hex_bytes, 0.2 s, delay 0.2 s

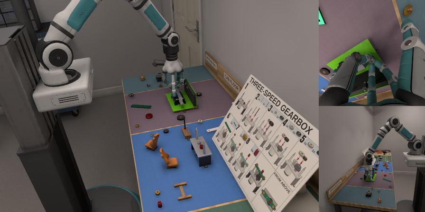R 8 648 1265, 0 100 0, 96 0 26, 12, tips 0 -14 146, 98 -32 140, 8 11 147, -9 12 147, -98 -32 141. Base. Camera 709, -6 52 85, 99 11 0

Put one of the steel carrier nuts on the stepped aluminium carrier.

800800800800800800E598007A482080080080083383F8167CB84581B800800800800800800
